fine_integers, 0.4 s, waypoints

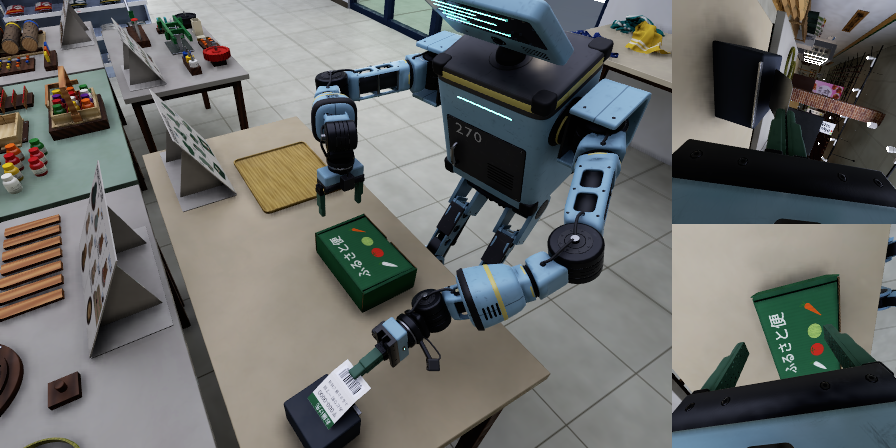R 536 -116 201, 0 0 -100, -99 14 0, 100. L 782 245 123, 98 -4 -21, 21 -1 98, 0. Base. Camera 1051 527 888, -45 -58 -68, -79 62 -1
53610,-11612,20129,-20526,23741,-12,9981,78236,24469,12296,13837,13276,10740,29,0,0,0

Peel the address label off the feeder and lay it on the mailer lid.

53521,-11610,20102,-20531,23793,14,9981,72933,22299,15871,13824,13283,10737,43,52,52,-8
